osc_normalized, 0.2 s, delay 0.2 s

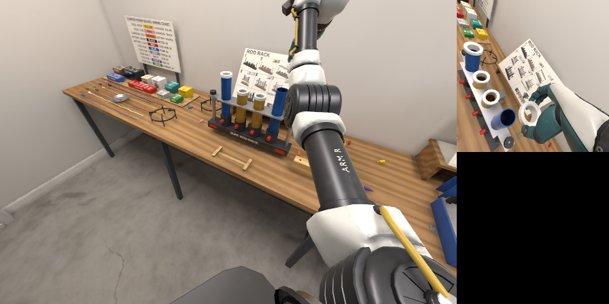R 577 -583 440, 0 0 -100, 86 -50 0, 48, tips 15 15 124, 25 78 125, 6 78 125, -10 42 56, -22 41 51. Base. Head -28 42. Camera 84 -38 649, 63 -35 -69, -47 -88 2

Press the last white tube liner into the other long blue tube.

[0.008, -0.017, -0.013, 0.004, 0.000, 0.000, 0.32, 0.000, 0.000, 0.000, 0.000, 0.000, 0.000, 0.000, 0.000, 0.000, 0.000, 0.000, 0.000, 0.000, 0.000, 0.000, 0.000, 0.004, 0.003, 0.000, 0.000]
